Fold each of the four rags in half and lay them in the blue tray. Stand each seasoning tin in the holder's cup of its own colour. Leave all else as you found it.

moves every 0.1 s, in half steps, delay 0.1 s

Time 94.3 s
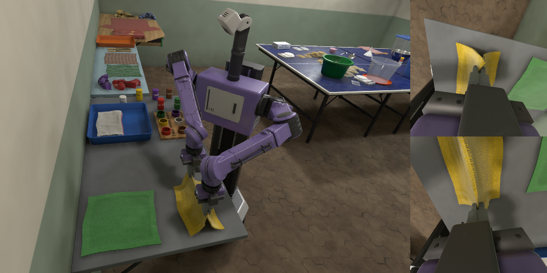C535 R508693451499600499406499467004e484595520 L525693404499600500406499467005e593620451

R464418495497486508500e482472529 L486418503497486508500
R452424494496482510500 L480424504496482510500
R439432493495478513500 L474432506495478513500
R432440491495474513500 L471440509495474513500
R424448488495472513500 L468446511493472514500
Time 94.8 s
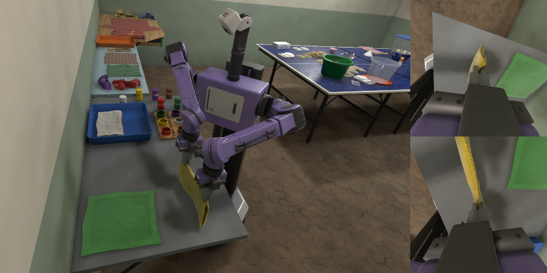C535 R501676450494600496409493458004e481589526 L522676405493600497409493458005e595613453

R420454485493470514500 L466456512492470512500
R415462483493468514500 L462460513492468512500
R415466483491466515500 L460466514492466512500
R414470481490466513500 L459470517492466512500
R414474481490466513500 L459474517490466513500
